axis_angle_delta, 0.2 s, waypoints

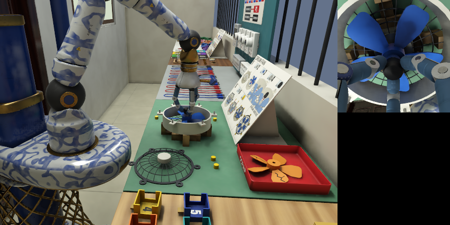R 358 290 908, 0 0 -100, -40 -92 0, 21, tips 0 -19 146, 16 9 146, -17 9 146. Base. Camera 613 -569 1256, -33 87 -38, 93 36 1

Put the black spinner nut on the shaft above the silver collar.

position: 0.0 0.0 0.0; gripper: 2.6; thumb: 0.0 -0.3 0.0; index: 0.2 0.1 0.0; middle: -0.3 0.2 0.1
base: 0.0 0.0 0.0
